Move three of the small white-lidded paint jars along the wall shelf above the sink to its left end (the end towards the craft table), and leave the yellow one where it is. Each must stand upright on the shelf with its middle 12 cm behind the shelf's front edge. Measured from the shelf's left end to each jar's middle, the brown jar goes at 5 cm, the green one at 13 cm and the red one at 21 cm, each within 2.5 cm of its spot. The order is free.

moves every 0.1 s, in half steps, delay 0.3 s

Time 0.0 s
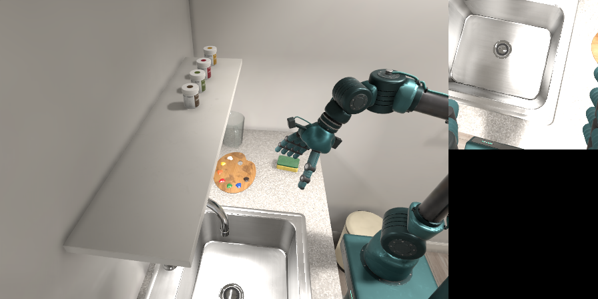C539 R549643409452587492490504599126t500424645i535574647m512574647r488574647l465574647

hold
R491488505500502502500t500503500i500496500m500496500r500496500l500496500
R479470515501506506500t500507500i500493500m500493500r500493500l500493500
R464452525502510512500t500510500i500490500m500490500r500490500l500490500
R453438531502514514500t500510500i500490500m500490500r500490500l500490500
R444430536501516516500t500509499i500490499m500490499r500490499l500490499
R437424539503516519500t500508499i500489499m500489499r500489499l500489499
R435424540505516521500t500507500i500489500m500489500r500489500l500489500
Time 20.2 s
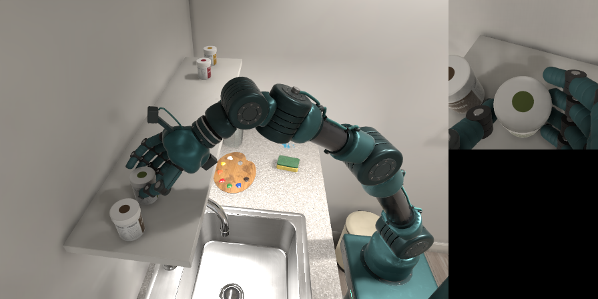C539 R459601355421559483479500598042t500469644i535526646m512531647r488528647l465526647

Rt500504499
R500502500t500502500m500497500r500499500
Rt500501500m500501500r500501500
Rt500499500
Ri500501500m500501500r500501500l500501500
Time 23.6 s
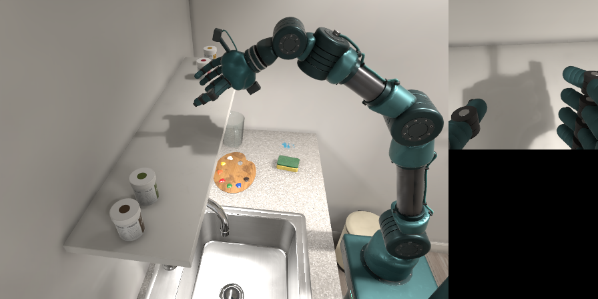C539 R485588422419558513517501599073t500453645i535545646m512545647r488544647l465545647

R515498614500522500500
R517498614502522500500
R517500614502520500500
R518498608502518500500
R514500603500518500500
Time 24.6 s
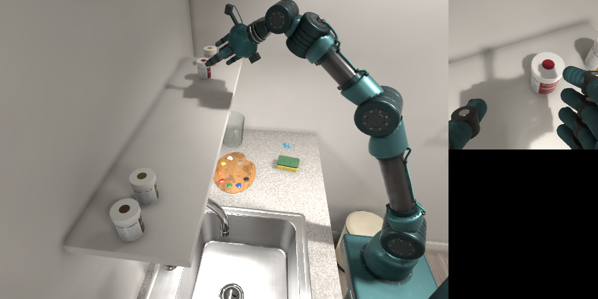C539 R493588481429558541550500587073t500453645i535545646m512545647r488544647l465545647

hold
hold
R500500500
hold
R491508505
R477524515
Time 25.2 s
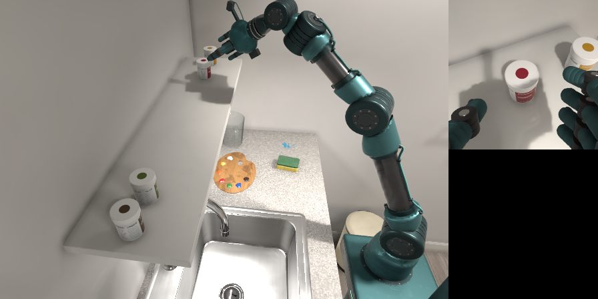C539 R495587489431557544554500584073t500453645i535545646m512545647r488545647l465545647

R464538523
R459542526
R459542526
R464538523
R471532518
R477524515
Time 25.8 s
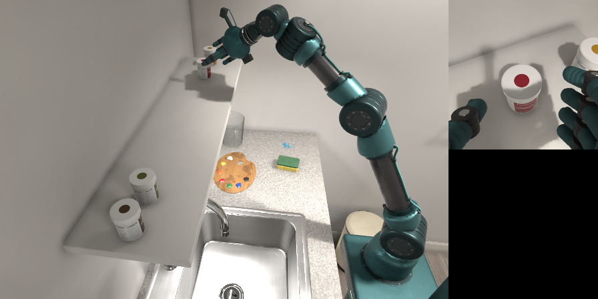C539 R488594493431557544554500584073t500453645i535545646m512545647r488545647l465545647

R484516510
hold
hold
hold
hold
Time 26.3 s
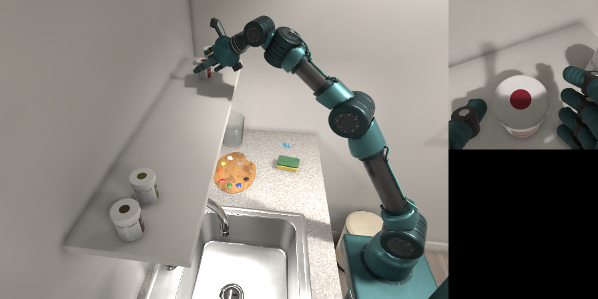C539 R481602498431558544554500584073t500453645i535545646m512545647r488545647l465545647

Rt500503500i500496500m500497500r500497500l500496500
Rt500507500i500493500m500493500r500493500l500493500
Rt500510500i500490500m500490500r500490500l500490500
Rt500511500i500488500m500489500r500488500l500489500
Rt500511500i500489500m500488500r500489500l500489500
Rt500503500i500499500m500499500r500499500l500499500
Rt500511498i500497499m500496499r500496499l500496499
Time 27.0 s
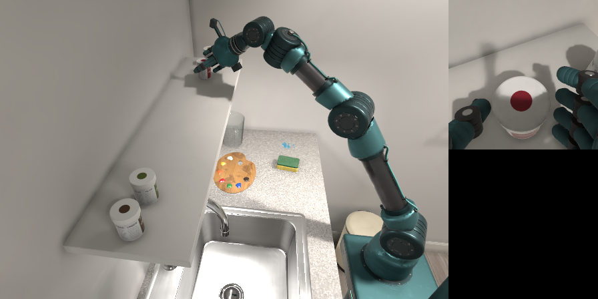C539 R481602498431557544554500584061t500459645i535537646m512538647r488538647l465537647

Rt500502500i500498500m500498500r500498500l500498500
Rt500505500i500496500m500496500r500496500l500496500
Rt500508499m500496500r500497500
Rt500517495i500495499m500493498r500495499l500495499
Rt500521494i500494499m500491498r500493499l500494499
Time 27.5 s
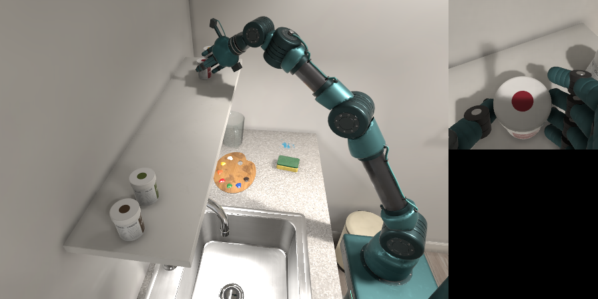C539 R481602498431557544554500584045t500468644i535530646m512531647r488530646l465530646

Rt500515496i500496499m500492498r500494499l500496499
Rt500511498i500497500m500490499r500493499l500497500
R502492500t500507499i500500501m500491499r500494499l500499500
R504478499t500504499i500501501m500492499r500495499l500501500
R511468492t500503500i500503501m500493499l500502501
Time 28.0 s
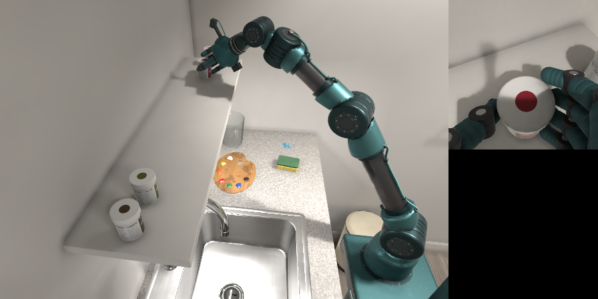C539 R481602498431557544554500584041t500472644i535524645m512532647r488530647l465525646

R523468485t500502499m500494499r500496499
R525472484t500501500r500497500
Ri500502500m500495499l500501500
Rt500501500r500498500
hold
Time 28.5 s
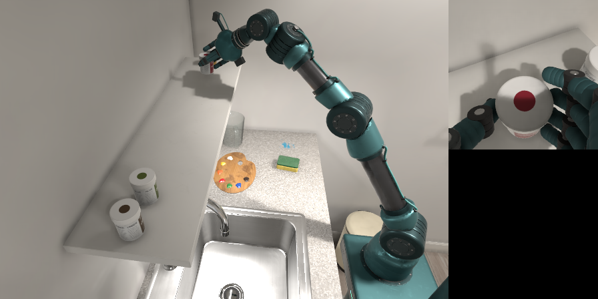C539 R485595496431557544554500584042t500470644i535526647m512532647r488529647l465526647

Rl500501500
R501500496
R498500475500498500500
R494498450500494500500t500503499
R489498425500488500500m500495499r500498499
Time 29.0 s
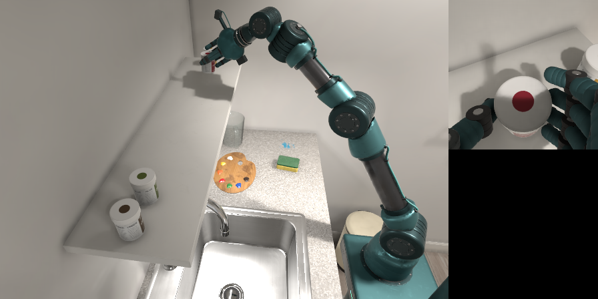C539 R485595495431557544554500584043t500469645i535527647m512531647r488529647l465527647

R486500411500486500500l500499500
R484498396500484500500t500504499
R483500388498482500500t500505499i500499500r500498500
R483500388498482500500t500506499m500495499r500497500
R483500388500482500500
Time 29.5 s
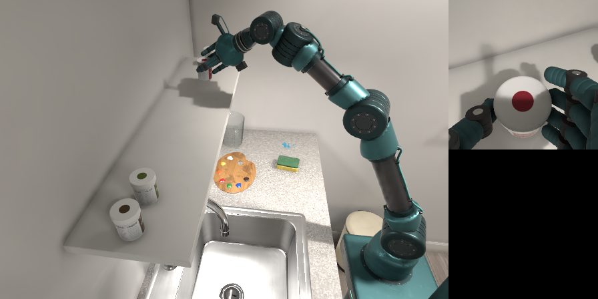C539 R483595478428557538546500589043t500469644i535527647m512531647r488529646l465527647

R483500388500480500500
R483498388500480500500t500505499
R483500390500480500500t500504500r500498500
R483500388500480500500t500503500m500496500
R483500388498480500500i500501500
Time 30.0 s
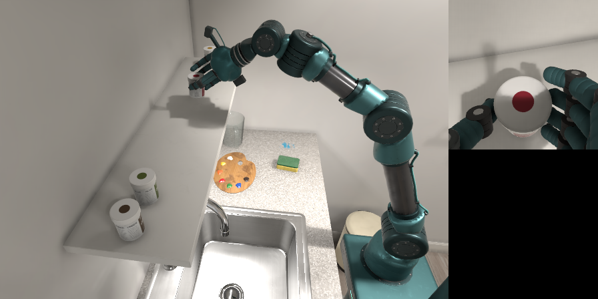C539 R478595449422557526531500595042t500469644i535527647m512531647r488528647l465527647

R483498388498480500500t500502499r500499499l500501500
R483498390500480500500
R483500390500480500500
R481502390500482500500m500496499r500499500
R483500390498482500500t500506499i500499500m500495499r500498500l500499500
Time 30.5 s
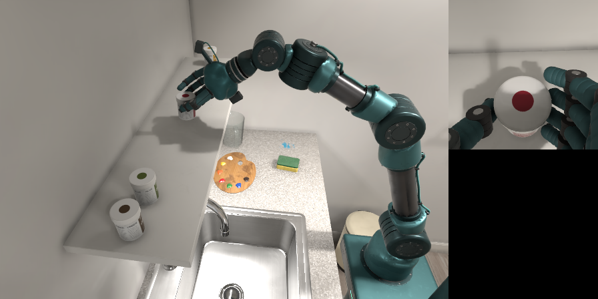C539 R474595419419557512514500599043t500469645i535527647m512531647r488528647l465527647

R482500392498480500500t500508499
R482500398500482500500i500498500r500497500l500498500
R480504408500484500500m500494499
R478508422500486502500t500505499i500500499m500495499r500498500
R472518447500490502500t500503500i500501500l500501500
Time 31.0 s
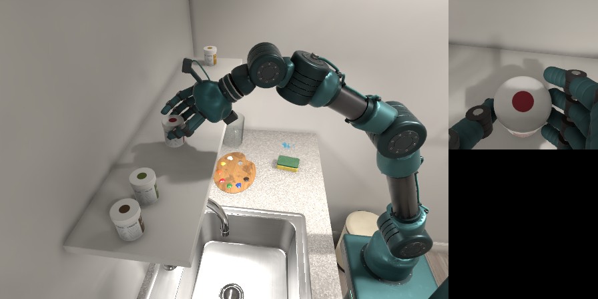C539 R469595391418558498498500600042t500469644i535527647m512530647r488528647l465527647

R470524469t500502500
R480528487m500496499r500499500
R490526496t500502499i500501500l500501500
R498514502t500502499l500501500
R500506502t500501499i500501500
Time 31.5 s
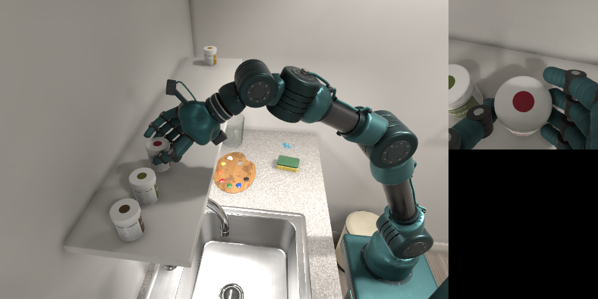C539 R462599375418557491489500599043t500469645i535527646m512531647r488528647l465526647

hold
Rt500504499m500496499
Rt500507499i500499500m500495499r500498499l500499500
Rt500503500m500498500r500499500
Rt500499500i500501500m500501500r500501500l500499500
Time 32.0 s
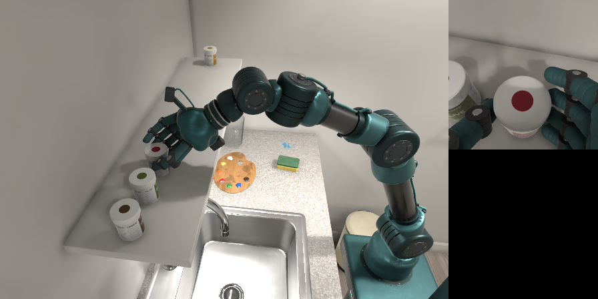C539 R462602375418557491489500599043t500468644i535527646m512530647r488529647l465527647

Ri500501500l500501500
Rt500498500i500502500m500501500r500501500l500502500
Rt500498500i500502500m500501500r500501500l500503500
Rt500498500i500502500m500502500r500502500l500503500
Rt500494500i500506500m500505500r500506500l500506500
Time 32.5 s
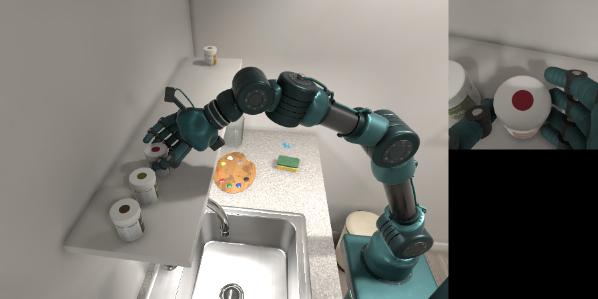C539 R462602375418557491489500599045t500468644i535528646m512532647r488529647l465527647

Rt500492500i500509500m500507500r500509500l500509500
Rt500494500m500505500r500507500
hold
hold
hold
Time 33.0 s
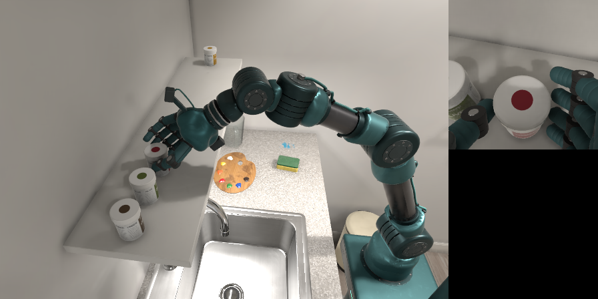C539 R462602375418557491489500599055t500463645i535534646m512537647r488535647l465534647

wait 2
R518488501t500496500i500503500m500503500r500503500l500503500
R538474504t500493500i500507500m500506500r500507500l500507500
R562458506t500490500i500510500m500509500r500510500l500510500
R576456504500498498500t500488500i500511500m500511500r500511500l500511500
R591456500t500487500i500511500m500511500r500511500l500511500
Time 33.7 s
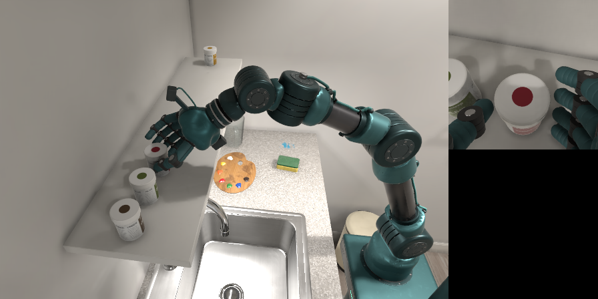C539 R464600375418557491489500599061t500460644i535539646m512539647r488539647l465539647

R594468496500498500500
R588476492500496500500
R576486492
R562492491500496498500
R550494492
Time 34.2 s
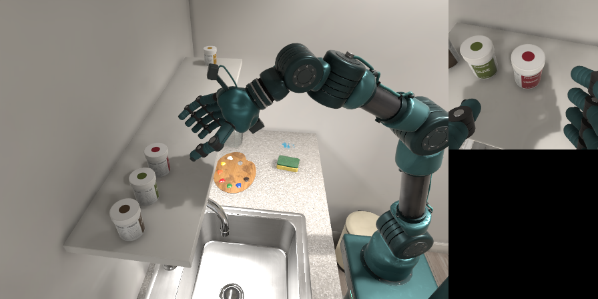C539 R485590375418557490488500599088t500446645i535553647m512553647r488553647l465553647

R527498496
hold
hold
R500500500
hold
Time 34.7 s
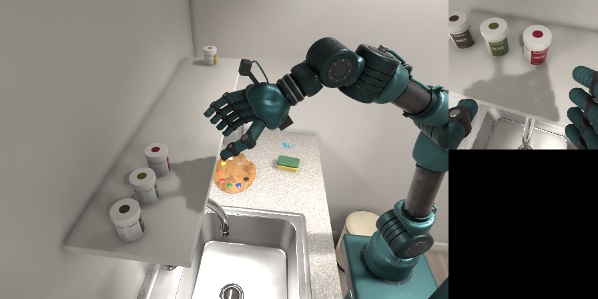C539 R498588374419557488486500599091t500444645i535554646m512553647r488554647l465554647

hold
hold
hold
hold
hold
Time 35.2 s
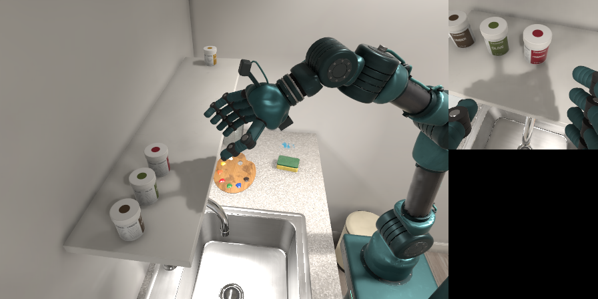C539 R498589374419557488486500599092t500444645i535554646m512553647r488554647l465554647

hold
hold
hold
hold
hold
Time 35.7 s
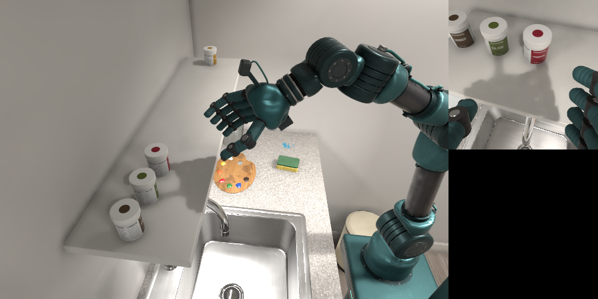C539 R498589374419557488486500599092t500444645i535554646m512553647r488554647l465554647

done
